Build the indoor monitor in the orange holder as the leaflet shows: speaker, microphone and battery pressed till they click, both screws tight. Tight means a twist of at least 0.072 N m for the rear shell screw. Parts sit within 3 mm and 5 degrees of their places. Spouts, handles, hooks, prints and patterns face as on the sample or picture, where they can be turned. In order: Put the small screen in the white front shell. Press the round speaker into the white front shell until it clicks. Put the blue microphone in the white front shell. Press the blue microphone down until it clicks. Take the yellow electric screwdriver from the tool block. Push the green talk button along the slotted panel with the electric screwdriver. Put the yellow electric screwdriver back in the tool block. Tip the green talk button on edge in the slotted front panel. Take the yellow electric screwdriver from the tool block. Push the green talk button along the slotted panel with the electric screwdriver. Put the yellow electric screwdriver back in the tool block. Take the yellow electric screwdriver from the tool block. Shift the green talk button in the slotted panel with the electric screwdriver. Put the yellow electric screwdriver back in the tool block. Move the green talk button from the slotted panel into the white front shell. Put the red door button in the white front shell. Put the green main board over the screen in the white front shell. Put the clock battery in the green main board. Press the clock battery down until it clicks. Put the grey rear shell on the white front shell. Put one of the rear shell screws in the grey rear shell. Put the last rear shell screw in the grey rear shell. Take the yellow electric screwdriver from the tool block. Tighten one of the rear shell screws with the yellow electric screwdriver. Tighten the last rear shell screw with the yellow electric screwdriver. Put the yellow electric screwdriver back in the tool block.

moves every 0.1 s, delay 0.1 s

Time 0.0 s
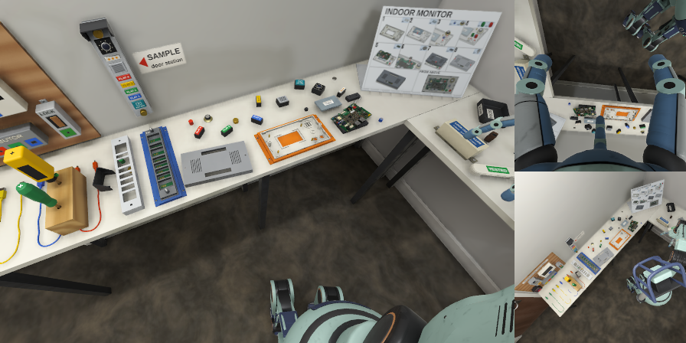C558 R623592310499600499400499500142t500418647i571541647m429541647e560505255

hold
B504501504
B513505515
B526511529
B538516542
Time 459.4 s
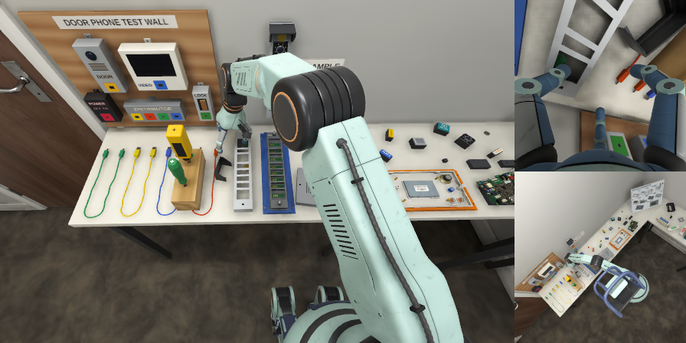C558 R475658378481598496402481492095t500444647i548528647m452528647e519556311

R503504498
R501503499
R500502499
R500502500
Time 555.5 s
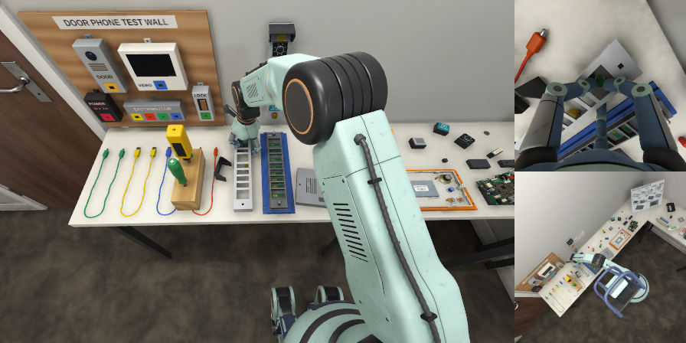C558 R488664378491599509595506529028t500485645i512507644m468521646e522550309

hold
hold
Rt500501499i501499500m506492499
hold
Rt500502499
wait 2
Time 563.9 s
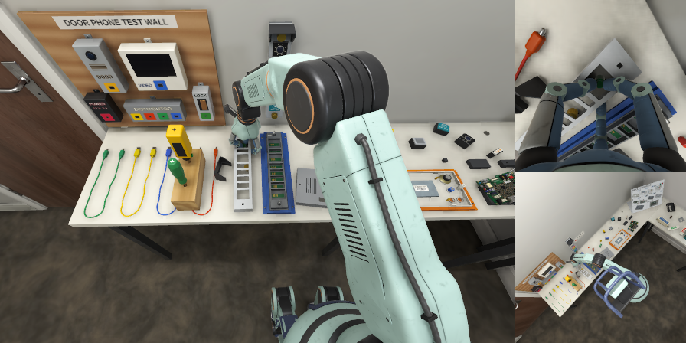C558 R489664378491599509595506529027t500485644i512506644m469520646e523550309

hold
hold
R498503501
hold
hold
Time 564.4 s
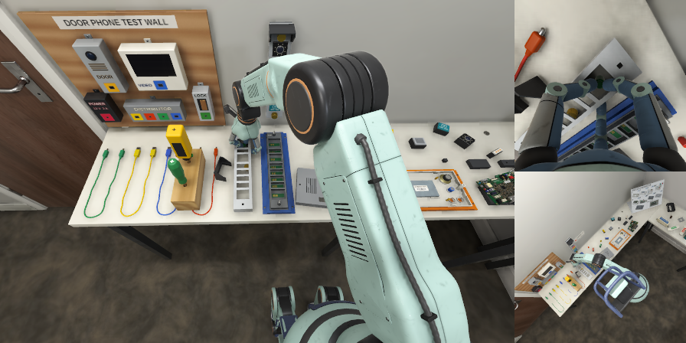C558 R488664378491599509595506529026t500486644i511506643m470520646e522550309

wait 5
Ri499499500
hold
hold
hold
hold
R499502501
hold
R498501500
hold
Rt500501500i499498499m506493498
hold
Rm506492498
hold
hold
R499501501
R499500501
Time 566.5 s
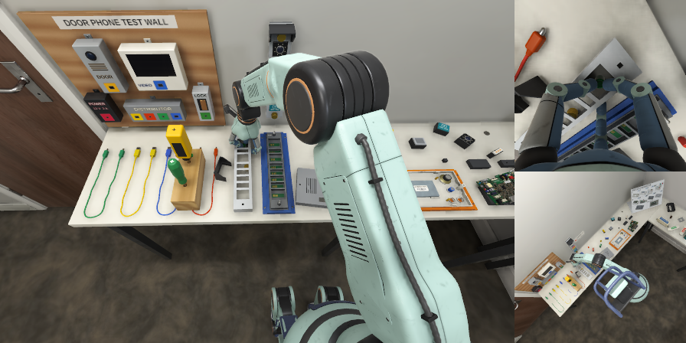C558 R489664378491599509595506529026t500486644i511506644m470520646e523550309

hold
R498499500
R498498500
R499497500
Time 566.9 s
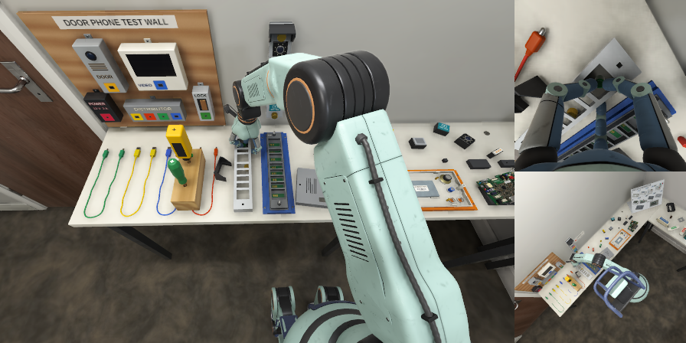C558 R489663378491599509595506529026t500486644i512506644m469520646e523550308

hold
R499498500
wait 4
Ri498499499
hold
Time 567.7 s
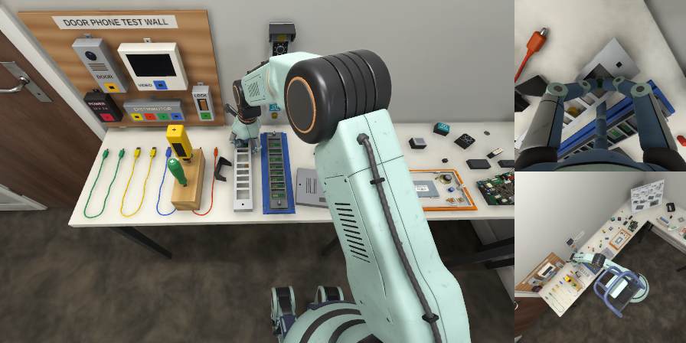C558 R489663378491599509595506529026t500486644i512506644m470520646e523549308

hold
R499497500502500502500i499499499
R499495499505500506500t500502500i498499500m508493498
R500493499508500510500
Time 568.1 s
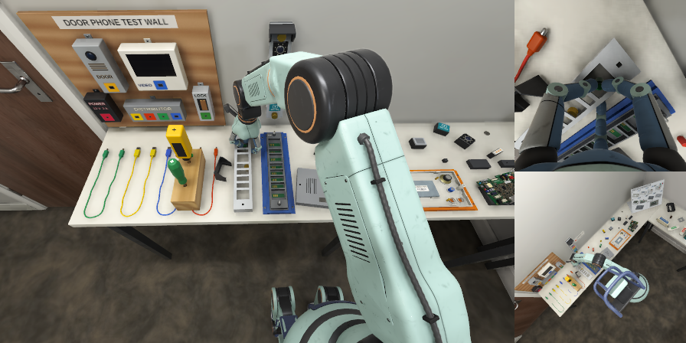C559 R489663378490599510595507530024t500487644i510505643m470520646e523548308

R500492499511500512500
R500491498511500513500t500502499i498499499m510491497
R501491498511501513500
R501491499510501511500t500501500
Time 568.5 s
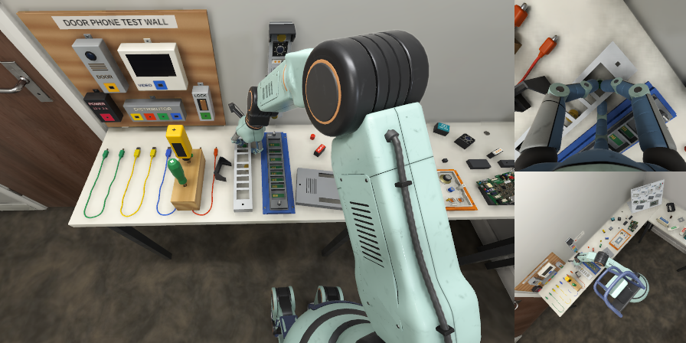C558 R489660377471592525593520532023t500489644i508504643m469523647e529539303

R501492500509500509500
R501495503507500506500
R500498507
R499500506t500499500i501501501m507490498
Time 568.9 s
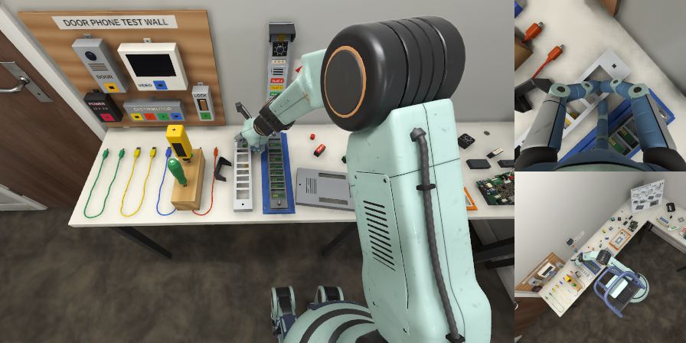C558 R490657378462585536590525534020t500490644i508504642m472522646e532537303

R498500503t500499500i500501501m507490498
Rt500500499
R497500501t500501500i499500500
hold
hold
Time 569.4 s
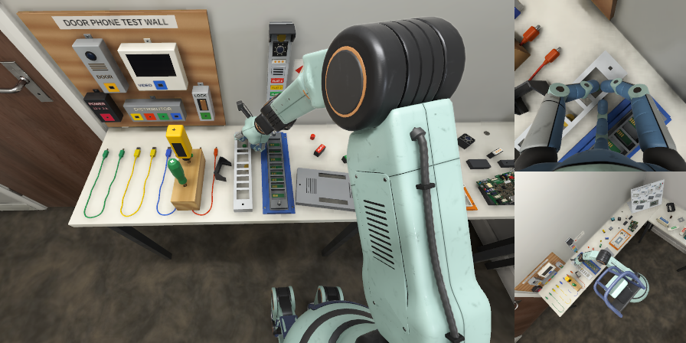C558 R490657379462585536590525534020t500490644i507505643m472521646e532538303

R500500500500500500500
hold
hold
R498500500
hold
